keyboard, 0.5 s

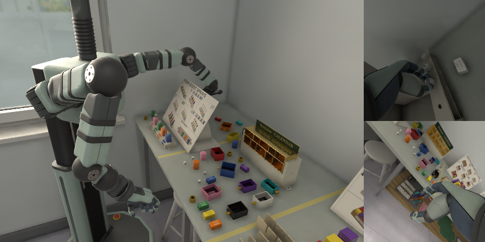R -111 608 549, -1 100 -1, 93 1 38, 48, tips 13 9 105, 20 69 105, 6 70 105, -8 33 55. L 129 632 1406, 0 100 0, 64 0 -77, 13, tips 12 -27 104, 20 -53 105, 5 -53 104, -8 -34 53. Base. Camera 708, 1 46 89, 100 -2 0

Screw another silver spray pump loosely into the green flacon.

L> r98 x13 thumb 0 -2 0 index 0 2 0 middle 0 1 0 ring 0 0 -1
